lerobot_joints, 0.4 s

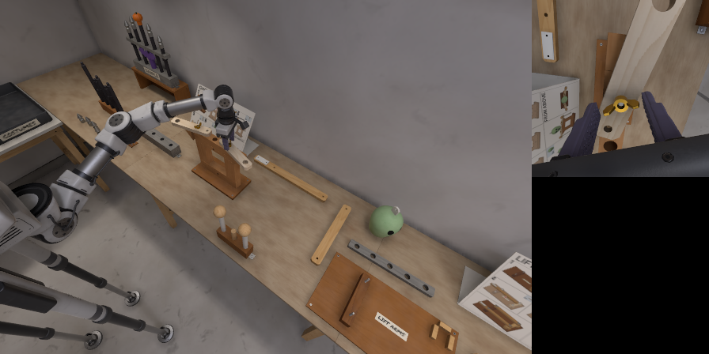R joints -17 105 85 59 80 101 26, 861 -152 321, 0 0 -100, -94 -34 0, 50. Torso joints 674. Base. Camera 338 -689 1050, 51 33 -79, 59 -81 5
{"j1.pos": -17.0, "j2.pos": 104.5, "j3.pos": 85.4, "j4.pos": 59.4, "j5.pos": 79.6, "j6.pos": 100.9, "j7.pos": 26.3, "grip.pos": 46, "t1.pos": 674.5, "forward.pos": 0.0, "left.pos": 0.0, "turn_left.pos": 0.0}

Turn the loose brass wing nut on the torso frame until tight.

{"j1.pos": -19.4, "j2.pos": 104.5, "j3.pos": 84.9, "j4.pos": 60.5, "j5.pos": 79.2, "j6.pos": 101.1, "j7.pos": 27.2, "grip.pos": 46, "t1.pos": 674.5, "forward.pos": 0.0, "left.pos": 0.0, "turn_left.pos": 0.0}
